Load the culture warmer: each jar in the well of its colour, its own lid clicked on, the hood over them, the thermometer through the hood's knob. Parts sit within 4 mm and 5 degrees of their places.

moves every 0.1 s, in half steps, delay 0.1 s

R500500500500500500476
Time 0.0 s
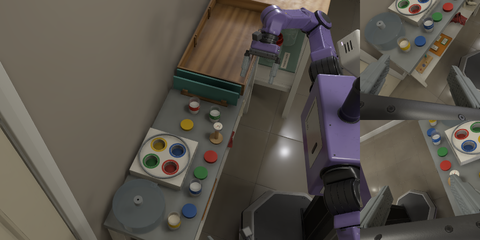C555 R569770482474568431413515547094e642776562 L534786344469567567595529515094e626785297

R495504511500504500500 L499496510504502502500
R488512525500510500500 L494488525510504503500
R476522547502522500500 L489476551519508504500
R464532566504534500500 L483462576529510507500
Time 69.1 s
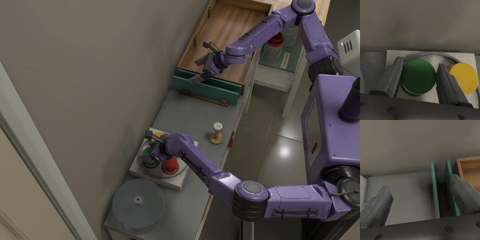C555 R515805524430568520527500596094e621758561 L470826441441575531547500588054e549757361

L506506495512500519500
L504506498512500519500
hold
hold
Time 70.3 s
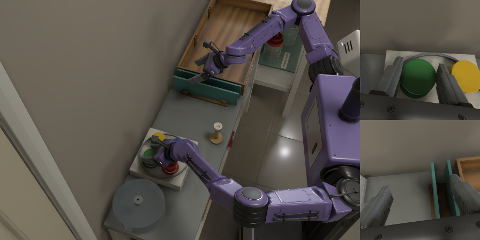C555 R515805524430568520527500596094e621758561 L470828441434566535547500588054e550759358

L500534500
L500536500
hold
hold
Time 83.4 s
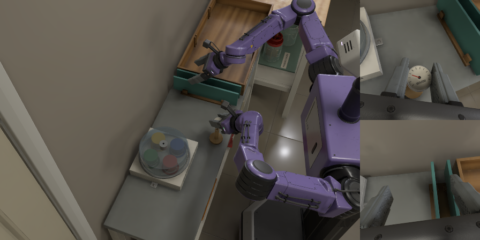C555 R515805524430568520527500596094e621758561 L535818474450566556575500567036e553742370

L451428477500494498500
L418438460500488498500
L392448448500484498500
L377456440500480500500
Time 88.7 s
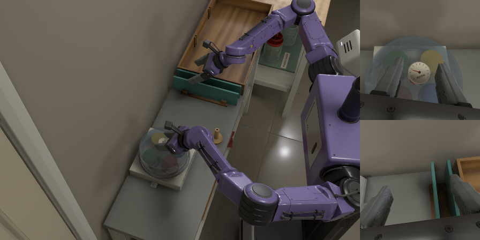C555 R515805524430568520527500596094e621758561 L485813446438568539553499585052e553746353

L579424450500500502533
L579428450
L570438455
L557452464
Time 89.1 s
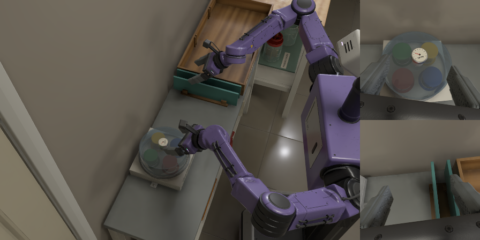C555 R515805524430568520527500596094e621758561 L497800438437567540553500585093e561737342

L538466476
L521482488
hold
hold
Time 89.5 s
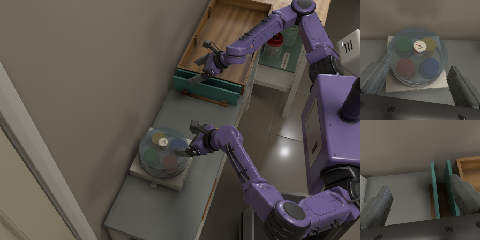C555 R515805524430568520527500596094e621758561 L504794433437567540553500585093e566733336

hold
hold
hold
hold
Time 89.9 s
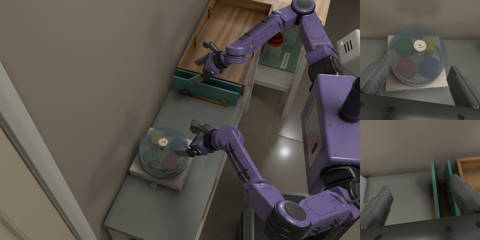C555 R515805524430568520527500596094e621758561 L505794433437567540553500585093e566733336

hold
hold
hold
hold
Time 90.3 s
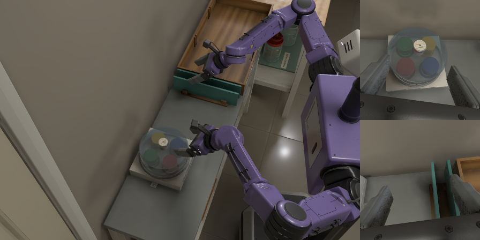C555 R515805524430568520527500596094e621758561 L505794433437567540553500585093e566733336

done
